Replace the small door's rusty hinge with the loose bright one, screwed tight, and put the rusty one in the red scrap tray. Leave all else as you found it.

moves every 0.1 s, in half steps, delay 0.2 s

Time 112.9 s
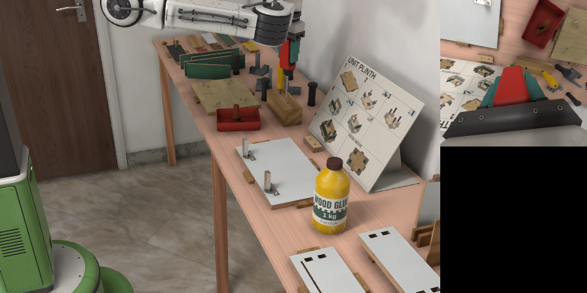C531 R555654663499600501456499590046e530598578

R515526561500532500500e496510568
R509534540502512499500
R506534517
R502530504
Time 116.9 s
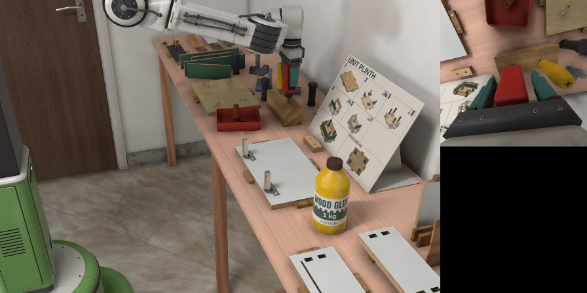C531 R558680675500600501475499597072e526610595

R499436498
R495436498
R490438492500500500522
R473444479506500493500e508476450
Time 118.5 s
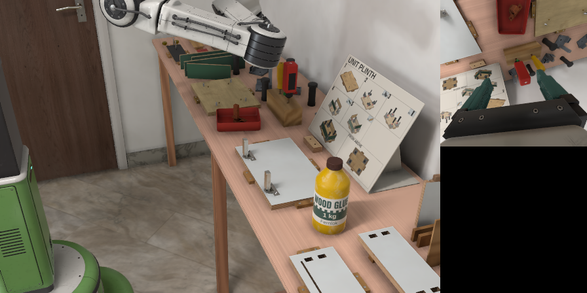C531 R534650657531592524473484595094e524607558

hold
hold
hold
hold
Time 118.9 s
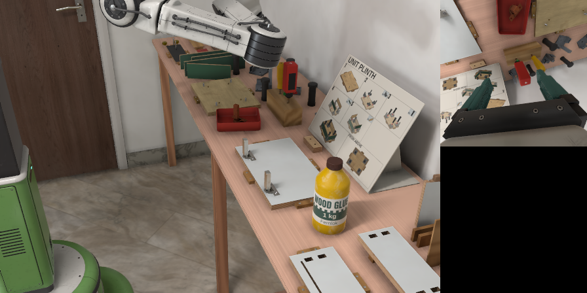C531 R534650657531592524473484595094e524607558

hold
hold
hold
hold
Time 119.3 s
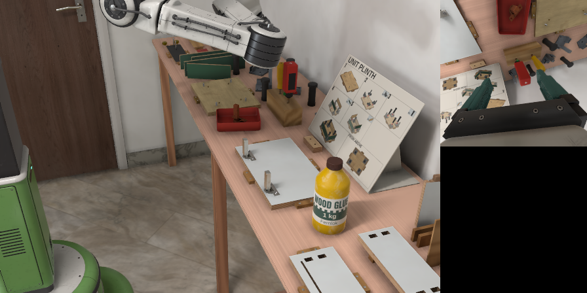C531 R534650657531592524473484595094e524607558

done
